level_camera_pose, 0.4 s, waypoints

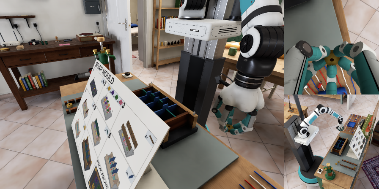R 274 322 337, 0 100 -1, 75 -1 -66, 20, tips 0 -17 145, 17 -5 145, 11 15 145, -11 15 145, -17 -6 145. Base. Camera 441, 0 52 86, 100 0 0
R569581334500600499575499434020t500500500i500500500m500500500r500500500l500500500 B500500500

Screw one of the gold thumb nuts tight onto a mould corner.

R560574343500600500600500502006t500512494i485504491m490486491r510486491l514507492
